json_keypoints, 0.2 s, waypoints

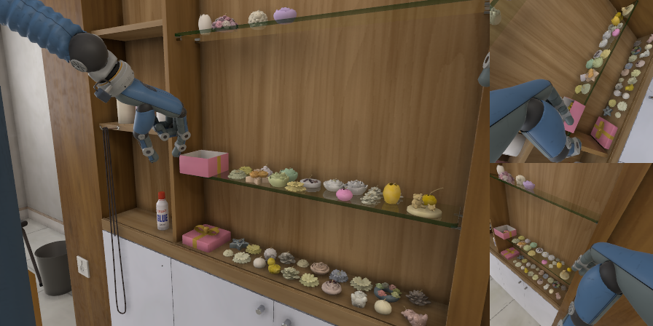R 646 -271 532, -7 25 -97, 97 26 0, 154, tips 26 -17 196, 37 167 198, 7 168 200, -22 168 194. L 730 470 338, 27 26 -93, -89 43 -14, 20, tips 26 -43 198, 28 -107 200, 10 -70 119, -18 -65 106. Camera 116 -226 509, 80 56 -22, 57 -82 0
{"right": {"points": [654.1, -301.5, 647.6, 562.5, -293.6, 531.5, 730.2, -248.7, 532.0], "thumb": [26.4, -17.4, 196.3], "index": [37.1, 167.1, 198.5], "middle": [7.0, 167.9, 199.6], "ring": [-22.0, 168.5, 193.7]}, "left": {"points": [697.8, 438.7, 449.3, 712.1, 478.3, 335.1, 747.4, 461.3, 340.6], "thumb": [26.3, -43.1, 197.8], "index": [28.2, -107.0, 199.7], "middle": [10.3, -70.2, 119.3], "ring": [-18.4, -64.6, 106.3]}}

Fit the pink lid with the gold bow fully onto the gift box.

{"right": {"points": [657.1, -300.9, 646.6, 565.4, -292.9, 530.6, 733.1, -248.1, 531.0], "thumb": [26.3, -17.3, 196.4], "index": [37.1, 167.0, 198.5]}, "left": {"points": [702.0, 452.3, 385.3, 708.6, 475.2, 265.9, 748.5, 469.7, 274.1], "thumb": [26.6, -43.0, 197.7], "index": [27.9, -106.6, 199.5], "middle": [10.1, -70.5, 119.5], "ring": [-18.4, -64.6, 106.1]}}
